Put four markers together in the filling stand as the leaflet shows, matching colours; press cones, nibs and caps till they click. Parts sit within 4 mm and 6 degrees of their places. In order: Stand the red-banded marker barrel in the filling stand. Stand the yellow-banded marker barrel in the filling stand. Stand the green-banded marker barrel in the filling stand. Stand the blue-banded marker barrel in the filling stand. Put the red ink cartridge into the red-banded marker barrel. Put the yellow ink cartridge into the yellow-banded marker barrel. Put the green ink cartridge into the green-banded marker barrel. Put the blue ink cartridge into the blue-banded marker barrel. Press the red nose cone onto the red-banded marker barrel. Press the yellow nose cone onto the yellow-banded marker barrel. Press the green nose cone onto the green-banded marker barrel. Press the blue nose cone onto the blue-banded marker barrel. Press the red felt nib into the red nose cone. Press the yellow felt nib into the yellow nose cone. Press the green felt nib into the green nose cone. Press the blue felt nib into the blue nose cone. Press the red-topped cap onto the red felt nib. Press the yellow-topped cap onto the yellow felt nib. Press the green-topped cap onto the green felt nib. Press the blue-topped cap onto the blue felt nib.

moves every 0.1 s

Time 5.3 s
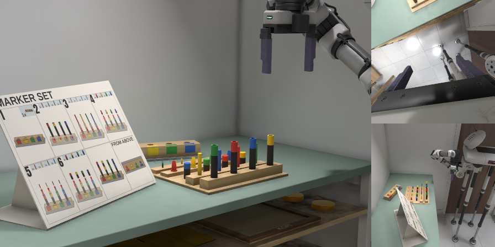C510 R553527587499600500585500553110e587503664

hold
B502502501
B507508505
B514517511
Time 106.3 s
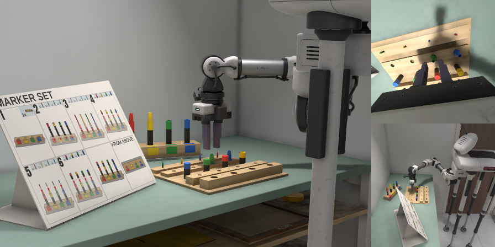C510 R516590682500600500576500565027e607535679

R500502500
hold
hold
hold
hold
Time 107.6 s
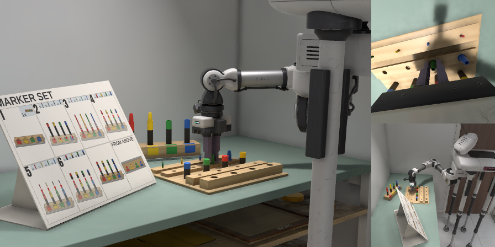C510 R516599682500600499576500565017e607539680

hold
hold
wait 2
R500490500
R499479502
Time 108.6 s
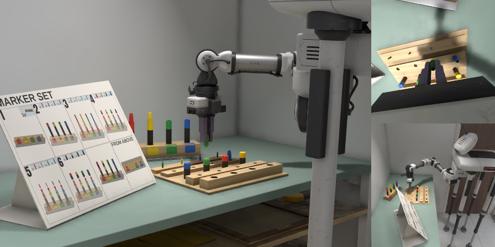C510 R511584689500600499576500565012e601532681

R471468536
R470471538
R470474539
R469477540
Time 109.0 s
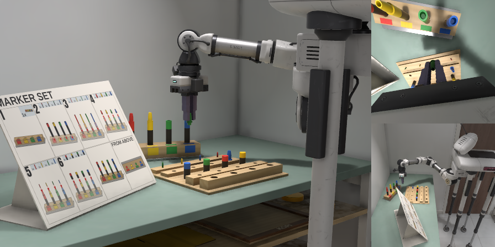C510 R499571705500600499576501565012e585527683

R469480540
R470485539
R476496531
R484507521
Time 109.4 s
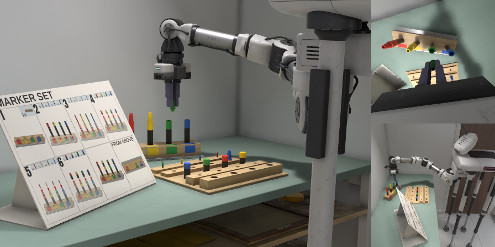C510 R487565720500600499576501565012e566525683

R492514511
R497515504
R500512500500500500500
R501507500
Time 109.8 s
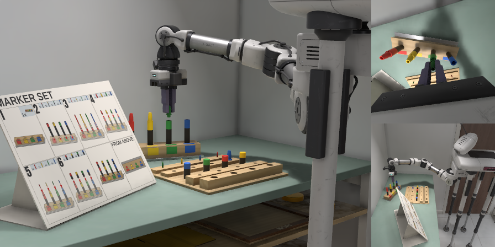C510 R484570723500600500576500565012e564528684

hold
hold
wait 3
R499501500
R499502499
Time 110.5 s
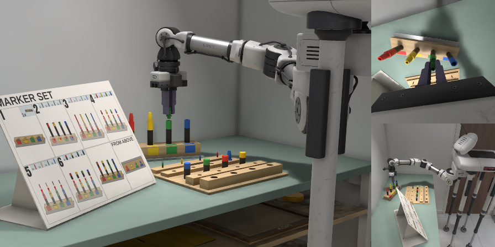C510 R484571723500600500576500565012e564528684

R499504499
R500505500
R500506500
R500506500
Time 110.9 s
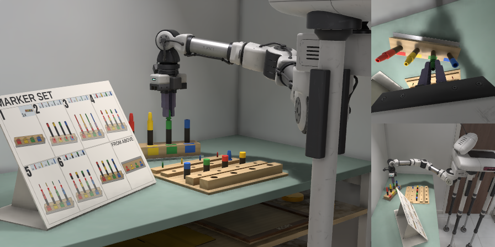C510 R484573723500600500576500565012e564529684

R500506500
R500506500
R500507500
R500509500
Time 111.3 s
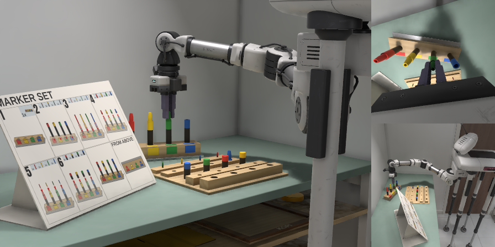C510 R484574723500600500576500565012e565530684

R500511500
R500514501
R500515501
R500517501
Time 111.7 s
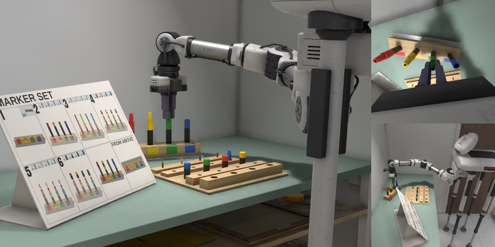C510 R484574723499600500576500565012e565530684

R499502501
hold
hold
hold
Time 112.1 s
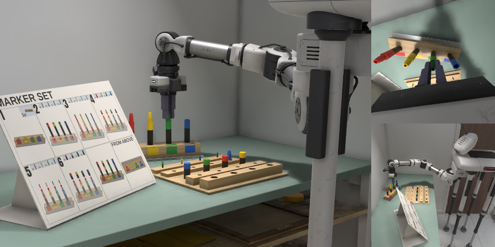C510 R484574723500600500576500565012e564530684

R500502500
hold
R501502500500500500515
R501501500
hold
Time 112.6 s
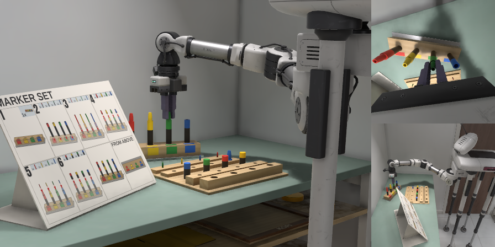C510 R484575723500600500576500565022e565530684

hold
hold
hold
hold
R500489500
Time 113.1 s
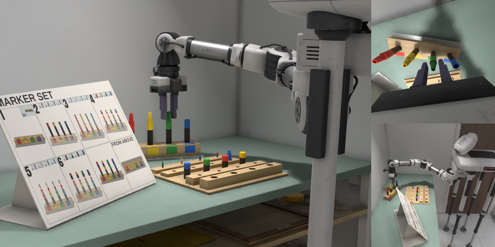C510 R484574723500600500576500565027e565530684

R500478500
R505474497
R512480492
R526490485
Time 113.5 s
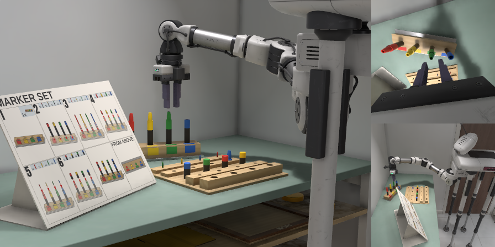C510 R488565721500600500576500565027e567526683

R537500477
R544508472
R546514470
R546519471
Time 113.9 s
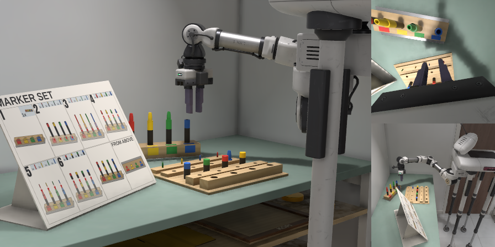C510 R506569709500600500576500565027e588526683

R545522471
R544524472
R541527473
R535530477
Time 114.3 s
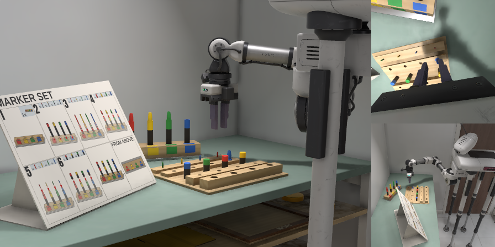C510 R524580697500600500576500565027e610531678

R527531482
R515526490500500500500
R505520496
R501512500
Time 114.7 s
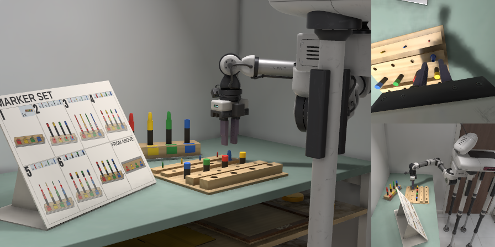C510 R530590694500600500576500565027e618537674

R500507500
hold
hold
hold
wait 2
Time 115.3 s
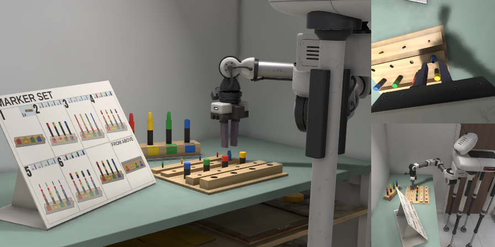C510 R530591694500600500576500565027e618538675

R500509500
R500517500
R500519500
R500514500
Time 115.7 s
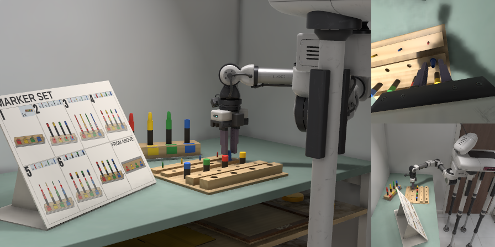C510 R530597694500600500576500565027e618540675

R500509499
R500505500500500500473
R500503500
hold
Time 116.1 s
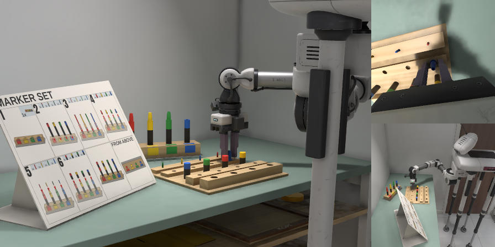C510 R530599694500600500576500565027e618542675

R500501500
hold
hold
hold
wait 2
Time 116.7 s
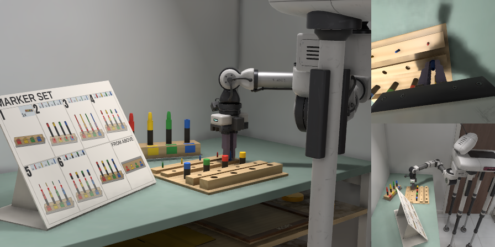C510 R530599694500600500576500565012e618542675

R500490500
R499479501
R494471507
R487467514
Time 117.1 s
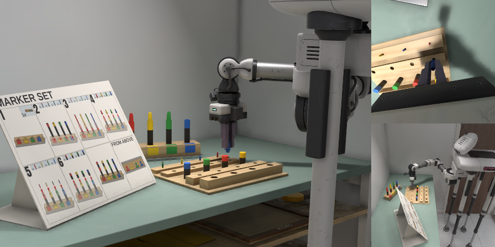C510 R528590696500600500576500565012e617538675

R480465523
R475466528
R472468531
R471470533500500500500
